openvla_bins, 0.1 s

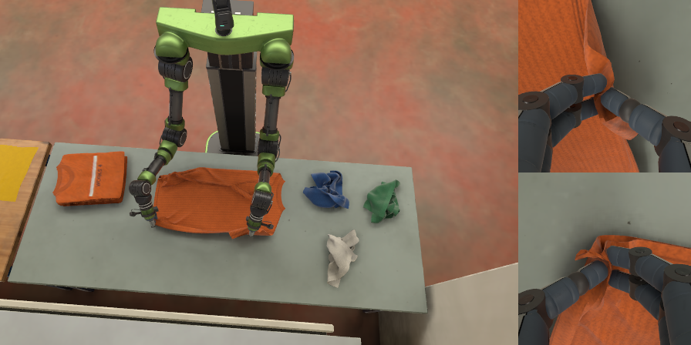R -526 240 1802, -3 49 87, -28 -84 46, 0, tips 0 -6 141, 12 9 144, -12 9 145. L -21 268 1715, -2 41 91, -38 84 -38, 0, tips 0 6 142, 12 -7 145, -12 -8 145. Base. Camera 2599, 2 -40 -91

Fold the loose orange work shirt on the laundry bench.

128 125 128 126 128 128 0 128 128 128 128 128 128 128 128 128 128 117 128 129 129 129 0 128 128 128 128 128 128 128 129 128 128 128 128
